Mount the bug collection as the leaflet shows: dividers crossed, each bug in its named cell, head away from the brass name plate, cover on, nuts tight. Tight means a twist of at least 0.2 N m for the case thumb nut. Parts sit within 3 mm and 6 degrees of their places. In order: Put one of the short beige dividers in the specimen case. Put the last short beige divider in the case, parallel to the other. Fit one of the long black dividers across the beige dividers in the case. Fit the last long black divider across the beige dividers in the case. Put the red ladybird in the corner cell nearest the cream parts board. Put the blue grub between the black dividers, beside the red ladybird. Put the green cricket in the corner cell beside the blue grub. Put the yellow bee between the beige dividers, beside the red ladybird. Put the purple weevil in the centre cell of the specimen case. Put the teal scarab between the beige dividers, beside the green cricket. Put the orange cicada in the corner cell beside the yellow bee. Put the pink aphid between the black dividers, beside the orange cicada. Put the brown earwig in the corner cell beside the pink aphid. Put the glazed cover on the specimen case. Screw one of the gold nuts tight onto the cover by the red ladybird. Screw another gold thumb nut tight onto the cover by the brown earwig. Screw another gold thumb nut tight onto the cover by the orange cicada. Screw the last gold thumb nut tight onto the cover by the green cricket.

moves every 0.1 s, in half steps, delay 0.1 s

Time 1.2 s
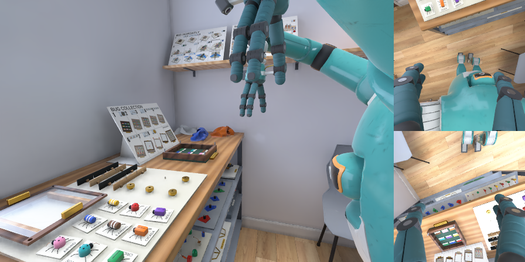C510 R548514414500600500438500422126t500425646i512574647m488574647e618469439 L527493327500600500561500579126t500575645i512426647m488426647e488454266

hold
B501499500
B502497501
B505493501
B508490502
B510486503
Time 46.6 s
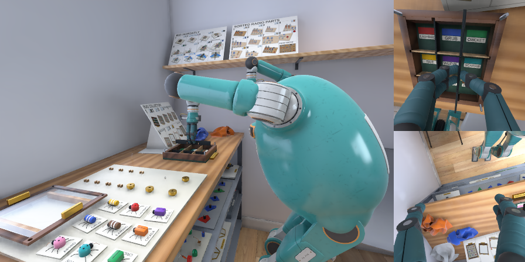C510 R580514546500600501448501414126t500425646i512574647m488574647e648484560 L492559499495599490531511595000t500508645i512492647m488491646e482491432

Le498500498
hold
hold
L500502500500500502500
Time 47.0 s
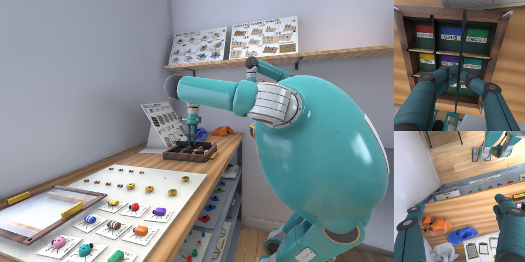C510 R580514546500600501448501414126t500425646i512574647m488574647e647485560 L492560499495599491530510595000t500508645i512492647m488491646e482492432

L500504500502500504500
L500508500502500504500
L500508500
L502508500
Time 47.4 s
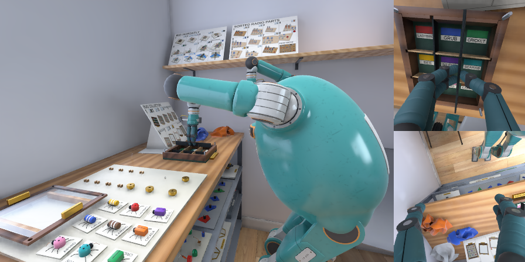C510 R580514546500600501448501414126t500425646i512574647m488574647e647485560 L492560499493599492530510595000t500508645i512492647m488491646e482492432

L502506500
L502506498
L500506500
L498508500
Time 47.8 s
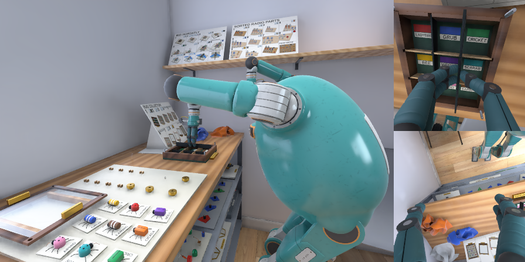C510 R580514546500600501448501414126t500425646i512574647m488574647e647485560 L493562499493599492530510595000t500508645i512492647m488491646e482492432

L500510500500500498500
L500512500500500496500
L498510500
L498510500
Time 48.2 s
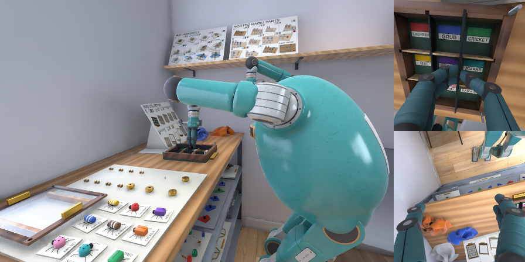C510 R580514546500600501448501414126t500425646i512574647m488574647e647485560 L492564499494599492530510595000t500508645i512492647m488491646e482494432

L500510500
L500512500
L500512500
L500512500
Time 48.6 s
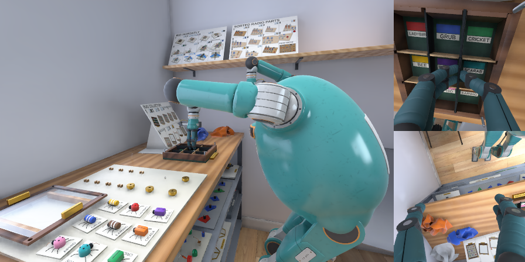C510 R580514546500600501448501414126t500425646i512574647m488574647e647485560 L492566499494600492530510595000t500508645i512492647m488491646e481495432

L500510500
L500506500
Lt500490495i500513493m500509496
hold
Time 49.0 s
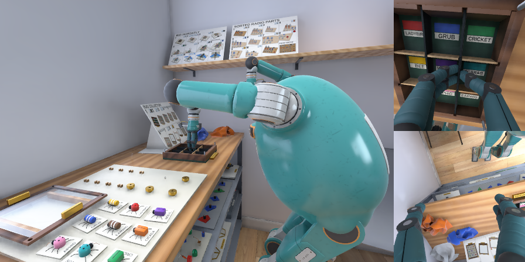C510 R580514546500600501448501414126t500425646i512574647m488574647e647485560 L492568499494599492530510595000t500508645i512492647m488491646e481496432

hold
Lt500494498i500506498m500504499
L500500500t500499500i500500501m500500501
Lt500501500i500498500m500498500
L500498500t500503500i500497500m500497500
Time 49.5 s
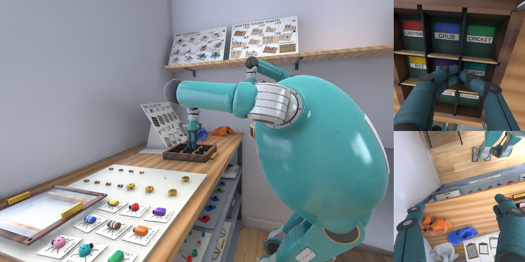C510 R580514546500600501448501414126t500425646i512574647m488574647e647485560 L492568499494600492530510595000t500508646i512492647m488491646e481496432

L500496500t500504499i500497499m500496499
L500490500t500509500i500492500m500492500
L500476498t500513500i500488500m500488500
L500460496m500491500
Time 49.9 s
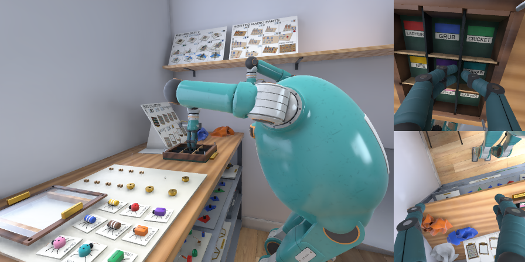C510 R580514546500600501448501414126t500425646i512574647m488574647e647485560 L492567499495600492530510595010t500513645i512487646m488486646e481495432

L497442486m500495500
L493432473500500498500
L487438449
L481454430502500498500
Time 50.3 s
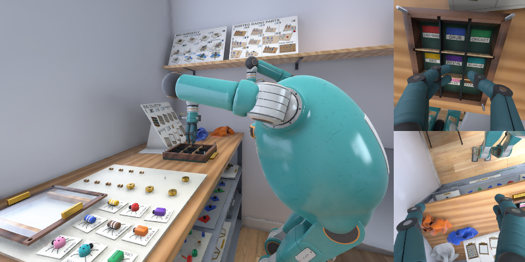C510 R580514546500600501448501414126t500425646i512574647m488574647e647485560 L492557497495600492530509595029t500524645i512478647m488478646e480489428

L477474412
L474490400502498500500e474486398
L472498396e479490392
L472500396502498498500e487492389
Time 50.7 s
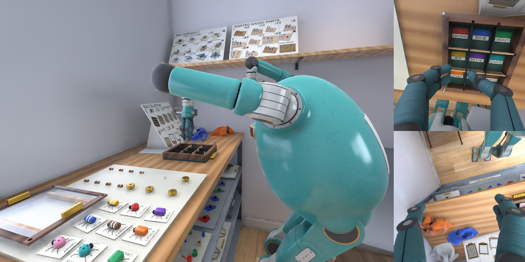C510 R580514546500600501448500414126t500425646i512574647m488574647e648485560 L487549478495600494529507595030t500524645i512477647m488478646e474485408

L473502394
L473500394500500498500
L472500396500500498500
L472500396502500498500
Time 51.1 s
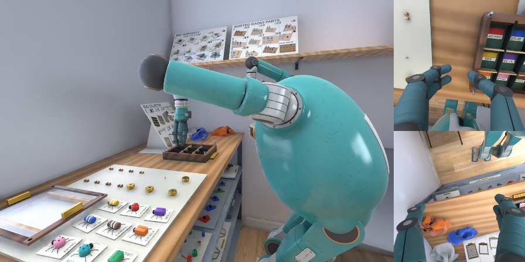C510 R580514546500600501448501414126t500425646i512574647m488574647e648485560 L481549455496600495528506596030t500524645i512477647m488478646e473484384

L473500394
L473500394500498498500
L472500396502498498500
L472500396
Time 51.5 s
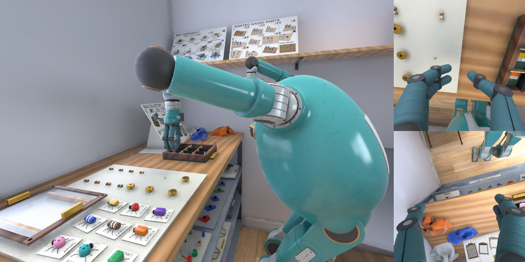C510 R580514546500600501448500414126t500425646i512574647m488574647e648485560 L475549431498600497528504596030t500524645i512477647m488478646e479485359

L473500394
L473500394500500500500
L472500396502498500500
L472500396
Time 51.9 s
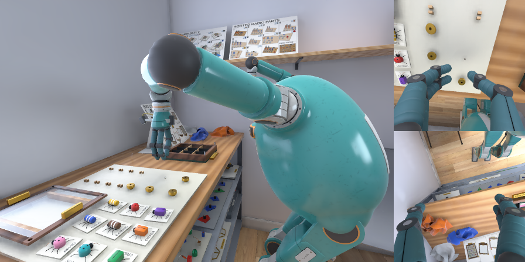C510 R580514546500600501448500414126t500425646i512574647m488574647e648485560 L470549411498600498528503596030t500524645i512477647m488478646e493485339

L472500396502500498500
L474502396
L474506396500498500500e560504460
L474514402502498500500e549508469
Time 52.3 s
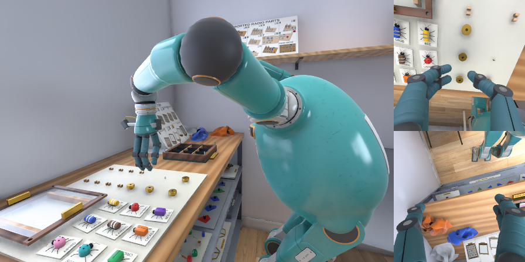C510 R580514546500600501448501414126t500425646i512574647m488574647e648485560 L464549388500600500527500596030t500524645i512477647m488478646e508484326

L478530420
L484542441
L491542469
L495534488
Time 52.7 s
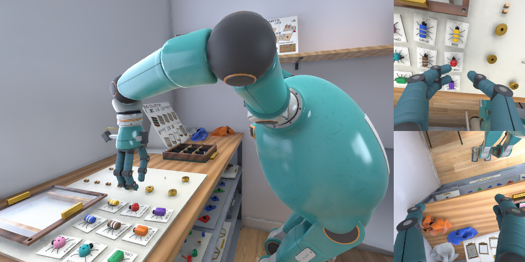C510 R580514546500600501448501414126t500425646i512574647m488574647e648484560 L459553369500600501526499596030t500524645i512477647m488478646e516485321

L498520496
hold
hold
hold
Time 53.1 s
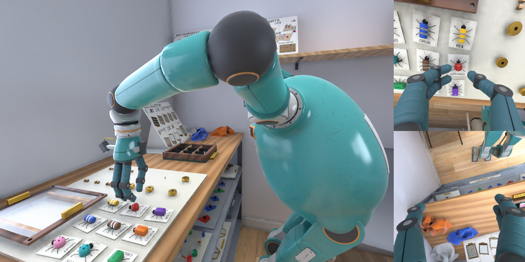C510 R580514546500600501448501414126t500425646i512574647m488574647e648484560 L458559366500600501526499596030t500524645i512477647m488478646e516485321

L500514502502498500500t500499500i500501500
L498528500t500495499i500505499m500503500
L498534500500500502500t500499500i500501500m500500501
L500534500500500502500t500494498i500505498m500504499
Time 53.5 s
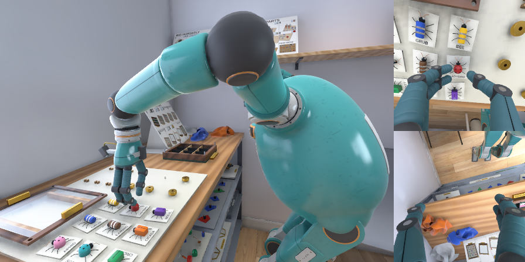C510 R580514546500600501448501414126t500425646i512574647m488574647e648484560 L458563366500600502526499597025t500521645i512480646m488479646e515485321

L500526500t500499500i500501500m500502500
L500516500t500497499i500503499m500503499
L500508500t500493498i500505499m500506498
Lt500500501i500500501m500501500
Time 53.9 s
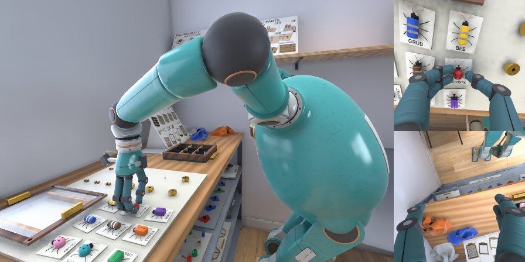C510 R580514546500600501448501414126t500425646i512574647m488574647e648484560 L458568366499600502526498597020t500519644i512482646m488481646e514485322

Lt500503501i500498501m500498501
Lt500505502
Lt500498501i500503501m500502501
Lm500503501
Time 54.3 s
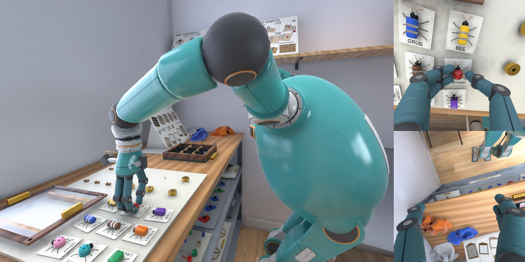C510 R580514546500600501448501414126t500425646i512574647m488574647e648484560 L458568366499600502526499597021t500520645i512482646m488482646e514485322

Lt500495500i500505500m500504500
Lt500496500i500504500m500505500
Lt500497499i500502499m500502499
Lt500494498i500504499m500504499
Lt500494497i500504498
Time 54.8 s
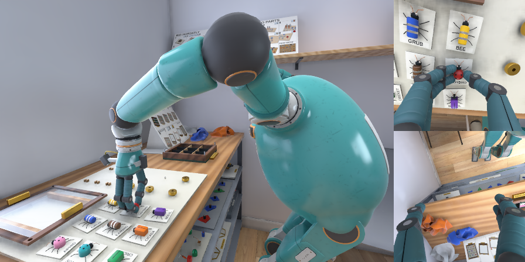C510 R580514546500600501448501414126t500425646i512574647m488574647e648484560 L458568366499600502526499597012t500515645i512487646m488485646e514485322

L500502500t500493497i500505498m500505498
Lt500494498
hold
Lm500505499
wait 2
L500498500
L500492500
L500482500
L500474500
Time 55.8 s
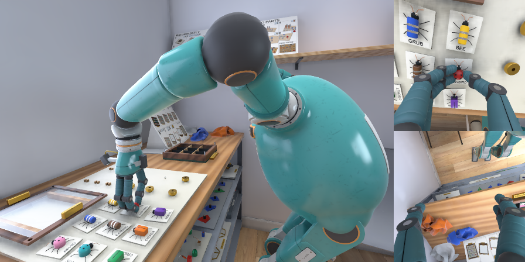C510 R580514546500600501448501414126t500425646i512574647m488574647e648484560 L458568366499600502526499597011t500515645i512487646m488486646e514485322

L500472500
L500476502
L500486500
L500494500
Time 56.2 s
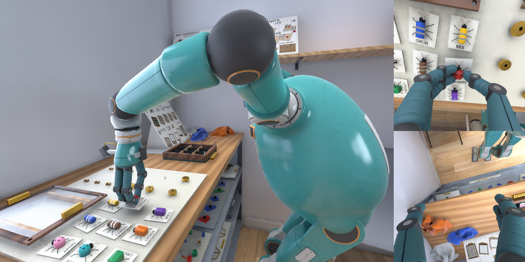C510 R580514546500600501448501414126t500425646i512574647m488574647e648484560 L458562366499600502526499597011t500515645i512487646m488486646e516485321

hold
hold
L500482502
L501464508
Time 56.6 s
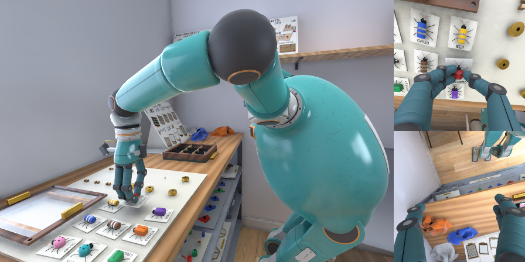C510 R580514546500600501448501414126t500425646i512574647m488574647e648484560 L458561366499600502526498597011t500515645i512487646m488486646e516485321

L503452526500500498500
L505450546500502496500
L505460572500502496500
L509476592502502496500
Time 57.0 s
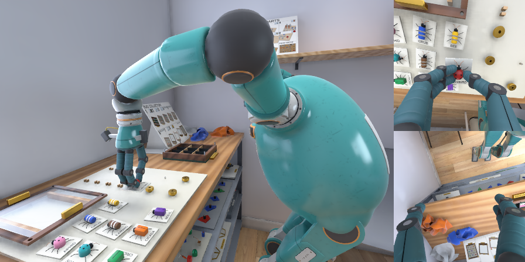C510 R580514546500600501448501414126t500425646i512574647m488574647e648484560 L458552372500600502526498597011t500515645i512487646m488486646e514484322

L510490603502502496500
L511496605502502496500
L511500607502502496500
L511500607502502496500e432504563
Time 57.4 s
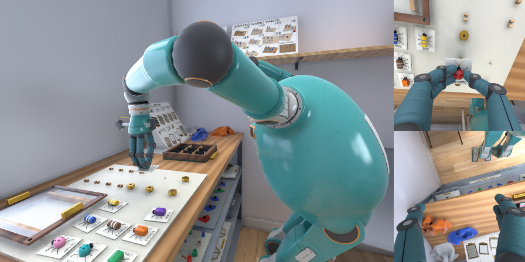C510 R580514546500600501448501414126t500425646i512574647m488574647e647484560 L460549393503600502527497596011t500515645i512487646m488486646e501485331

L511500607502502496500e435496573
L511498607502502496500
L511500607502502496500
L511500607502502496500
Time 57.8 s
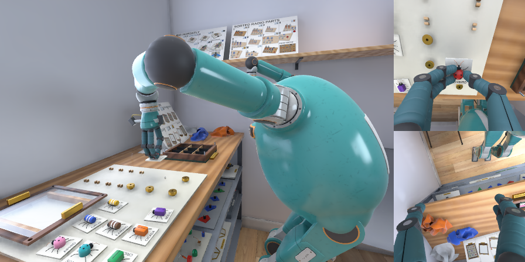C510 R580514546500600501448501414126t500425646i512574647m488574647e647484560 L463548417506600503529496596011t500515645i512487646m488486646e487485346

L511500607502502496500
L511500607502502496500
L511500607502502496500
L511500607502502496500e474498599
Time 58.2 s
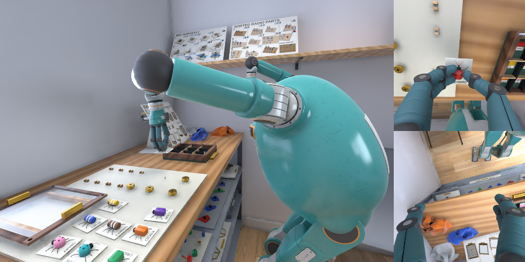C510 R580514546500600501448501414126t500425646i512574647m488574647e647484560 L465549440510599503530494595011t500515645i512487646m488486646e476486366

L511500605502502496500i500503499m500505498
L511500605502502498500
L511506605502502498500
L510512601502502498500
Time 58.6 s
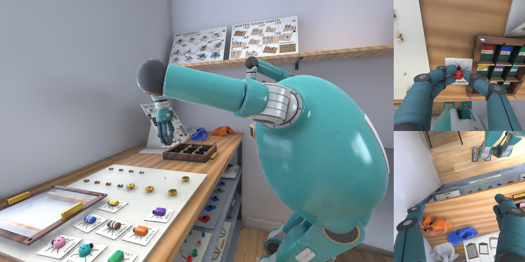C510 R580514546500600501448501414126t500425646i512574647m488574647e647484560 L468549464513599503531493595011t500515645i512487646m488486646e472487388

L508526584502502496500
L506538562
L503540534
L501532514
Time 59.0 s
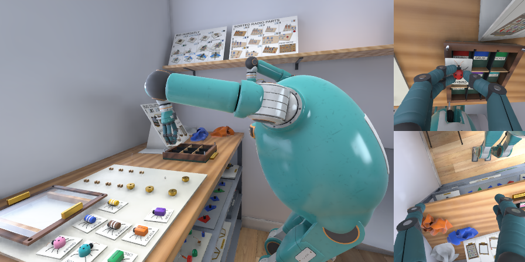C510 R580514546500600501448501414126t500425646i512574647m488574647e647485560 L469554482516599503532492594011t500515645i512487646m488486646e472492407

L498518504502500500500
hold
hold
hold
